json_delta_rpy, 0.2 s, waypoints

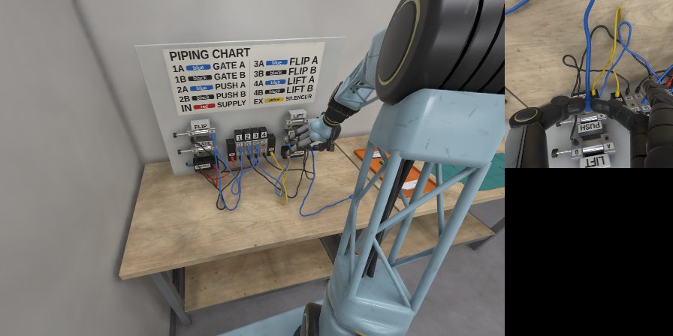R 665 -258 237, 40 5 -92, 22 96 15, 6, tips 0 -17 159, 30 95 176, 0 12 160, -30 95 176. Base. Head -16 40. Camera 22 180 750, 74 -21 -64, -28 -96 0

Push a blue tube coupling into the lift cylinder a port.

{"arm": {"position": {"x": 81.1, "y": 28.6, "z": 10.0}, "rotation": {"roll": 0.9, "pitch": 0.4, "yaw": 8.9}, "grip": 0.00, "thumb": {"thumb_x": 0.0, "thumb_y": 13.0, "thumb_z": -8.0}, "index": {"index_x": 0.0, "index_y": -3.0, "index_z": 1.0}, "middle": {"middle_x": 0.0, "middle_y": -21.0, "middle_z": -13.0}, "ring": {"ring_x": 0.0, "ring_y": -3.0, "ring_z": 1.0}}, "base": {"forward": -0.2, "left": 0.0, "turn_left": 0.0}, "head": {"pan": -0.5, "tilt": 0.2}}
